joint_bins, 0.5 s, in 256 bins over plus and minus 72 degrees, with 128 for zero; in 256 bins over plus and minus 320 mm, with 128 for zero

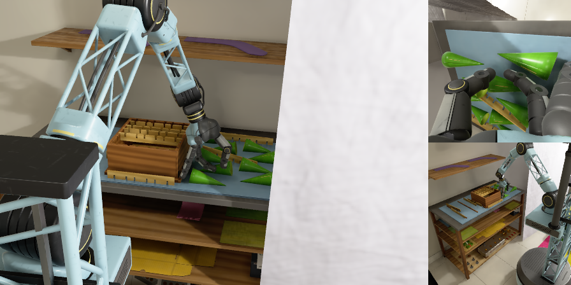R joints 13 42 2 96 -37 45 -71, 744 -257 76, -2 -41 -91, 5 91 -41, 15, tips 0 -20 176, 30 121 160, 0 18 178, -30 125 157. Torso joints 457. Base. Camera -562 -349 781, 90 7 -43, 10 -99 4

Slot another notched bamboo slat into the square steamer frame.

128 134 130 116 130 134 125 25 128 128 128 128 128 128 128 128 128 128 128 128 128 128 128 128
